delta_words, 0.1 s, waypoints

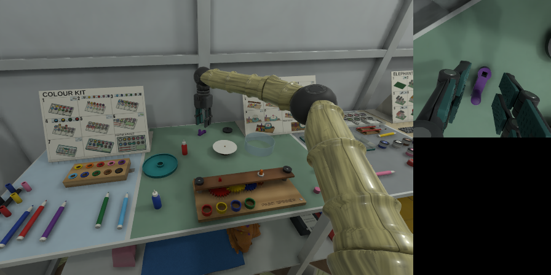R -17 438 837, 0 100 -1, 83 0 -56, 40. Base. Camera 1305, 0 54 84, 100 0 0

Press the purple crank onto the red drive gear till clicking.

R right 1 tipaway 0 B501500500
